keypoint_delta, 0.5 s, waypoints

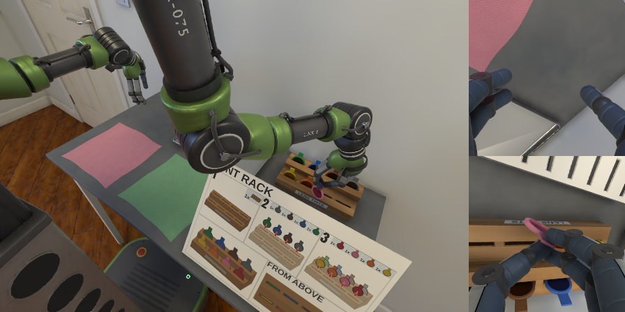R 301 546 424, -20 98 9, -91 -22 36, 0, tips 0 -4 144, 12 7 146, -12 3 146. L -312 492 779, 7 99 16, -3 -16 99, 69, tips 0 44 146, 12 -43 147, -12 -43 147. Base. Camera 661, 5 72 69, 100 -7 0

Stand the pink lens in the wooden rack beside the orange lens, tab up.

R540508534499500486496501468t500507496i500493497m500494497 L500500500500499504500501495t500500500i500500500m500500500 B500500500
